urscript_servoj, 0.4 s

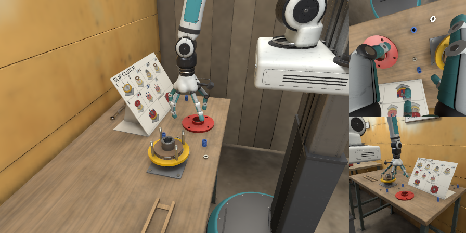R joints -8 33 135 2 12 -17, 405 55 146, -1 1 -100, 92 40 0, 124, tips 0 -70 147, 112 -37 129, 41 57 147, -41 57 146, -112 -36 129. Torso joints 893. Base. Camera 191 834 591, 28 -81 -51, -95 -30 -4
servoj([-0.1483, 0.5770, 2.3506, 0.0368, 0.2176, -0.3008])
rq_move(55)
set_thumb([0.000, -0.070, 0.147])
set_index([0.112, -0.037, 0.129])
set_middle([0.041, 0.057, 0.147])
set_ring([-0.041, 0.057, 0.146])
set_little([-0.112, -0.036, 0.129])
set_torso([0.893])
set_base([0.000, 0.000, 0.0000])

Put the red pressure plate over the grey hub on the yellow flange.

servoj([0.1029, 0.6809, 2.3609, 0.0066, 0.0988, -0.5135])
rq_move(54)
set_middle([0.042, 0.057, 0.147])
set_ring([-0.042, 0.057, 0.147])
set_little([-0.113, -0.037, 0.129])
